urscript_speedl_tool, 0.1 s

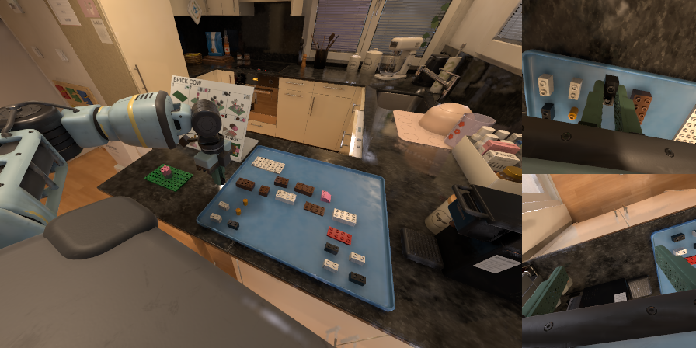R 353 218 -40, 0 100 0, -87 0 50, 110. L -134 397 404, 0 100 0, 44 0 90, 14. Base. Head 30 43. Camera 1386, 0 68 73, 100 0 0

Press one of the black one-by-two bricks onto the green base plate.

speedl(in_tool([0.000, 0.000, 0.000, 0.00, 0.00, 0.00]), a=5) # right
rq_move(0) # right
speedl(in_tool([0.276, 0.001, -0.014, 0.00, 0.00, 0.00]), a=5) # left
rq_move(237) # left
set_base([0.000, 0.000, 0.00])
set_head([0.00, 0.00])
